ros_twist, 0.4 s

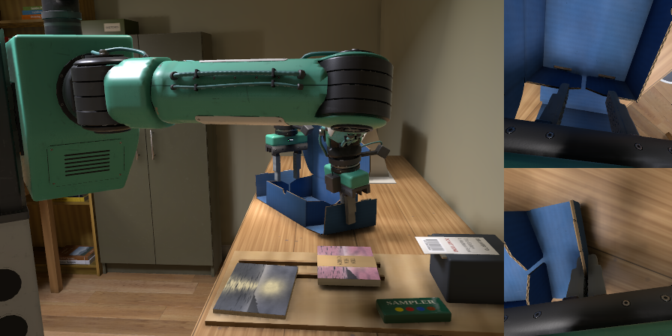R 586 -264 40, 15 5 -99, -12 -99 -7, 2. L 622 42 76, 0 0 -100, -99 10 0, 50. Base. Camera -118 -1064 392, 48 85 -21, 87 -50 -3

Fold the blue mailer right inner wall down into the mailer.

right_twist: {linear: {x: 0.006, y: 0.079, z: 0.084}, angular: {x: -0.92, y: 0.12, z: 0.00}}
right_gripper: {position: 0.000}
left_twist: {linear: {x: 0.000, y: 0.000, z: 0.000}, angular: {x: 0.00, y: 0.00, z: 0.00}}
left_gripper: {position: 0.050}
cmd_vel: {linear: {x: 0.000, y: 0.000}, angular: {z: 0.000}}
